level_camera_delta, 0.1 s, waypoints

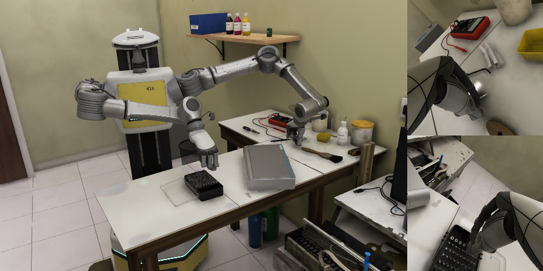R -11 553 1091, 0 100 0, 42 0 -91, 0, tips 19 45 120, 21 56 120, 7 48 71, -11 45 63. L 398 640 1477, 0 100 0, 18 0 -98, 0, tips 19 -45 123, 19 -58 124, 7 -47 73, -11 -43 65. Base. Camera 649, -2 36 93, 100 6 0

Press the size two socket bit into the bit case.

R499499500500500501500t501507497i501493497m500500497r500501497 L500475500500499500500t500496498i500504498m500499496r500498497 B500500500
